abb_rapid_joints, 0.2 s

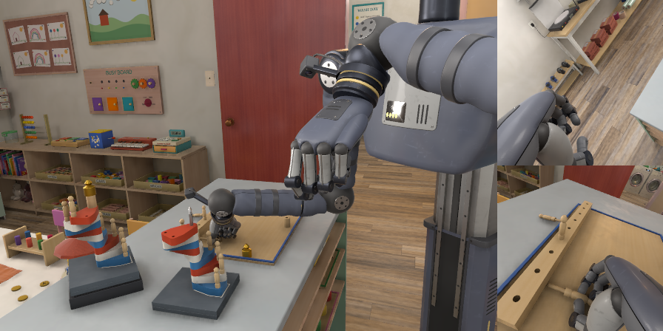R joints -3 3 24 98 -38 -96 121, 322 -511 3, 22 -29 -93, -79 -61 0, 1, tips 18 34 106, 19 56 108, 6 43 70, -10 40 62, -21 39 56. L joints 84 38 -73 131 57 -108 92, 452 115 354, 0 0 -100, -98 -18 0, 9, tips 18 -30 106, 18 -64 107, 7 -44 74, -10 -40 66, -22 -39 59. Torso joints 795. Base. Camera 782 494 541, -49 -83 -26, -85 52 -5
T_ROB_R: MoveAbsJ [-3.2,3.5,24.5,97.6,-37.8,-96.4,120.6], vmax, fine, tool0;
T_ROB_R: g_MoveTo 0.5;
T_ROB_R: Set_thumb [18.0,34.3,105.9];
T_ROB_R: Set_index [19.0,56.3,107.7];
T_ROB_R: Set_middle [6.5,43.4,70.2];
T_ROB_R: Set_ring [-9.6,39.9,62.0];
T_ROB_R: Set_little [-21.0,39.4,56.4];
T_ROB_L: MoveAbsJ [84.4,37.9,-72.7,130.6,57.5,-108.4,92.4], vmax, fine, tool0;
T_ROB_L: g_MoveTo 9.1;
T_ROB_L: Set_thumb [17.7,-29.6,106.2];
T_ROB_L: Set_index [17.6,-63.9,107.5];
T_ROB_L: Set_middle [6.5,-43.6,73.8];
T_ROB_L: Set_ring [-10.0,-40.4,65.8];
T_ROB_L: Set_little [-21.8,-39.4,59.1];
Set_torso [795.1];
Set_base [0.0,0.0,0.0];

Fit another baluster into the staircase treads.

T_ROB_R: MoveAbsJ [-3.1,3.4,24.4,97.3,-37.6,-96.2,120.7], vmax, fine, tool0;
T_ROB_R: g_MoveTo 0.0;
T_ROB_R: Set_thumb [18.0,37.7,104.8];
T_ROB_R: Set_index [19.6,52.5,106.5];
T_ROB_R: Set_middle [6.5,43.4,67.2];
T_ROB_R: Set_ring [-9.6,39.9,59.0];
T_ROB_R: Set_little [-21.0,39.4,54.4];
T_ROB_L: MoveAbsJ [84.4,37.8,-72.7,130.5,57.5,-108.4,92.4], vmax, fine, tool0;
T_ROB_L: g_MoveTo 9.4;
T_ROB_L: Set_thumb [17.7,-29.3,106.3];
T_ROB_L: Set_index [17.6,-63.9,107.3];
T_ROB_L: Set_middle [6.5,-43.7,73.6];
T_ROB_L: Set_ring [-10.0,-40.5,65.6];
T_ROB_L: Set_little [-21.4,-39.9,58.8];
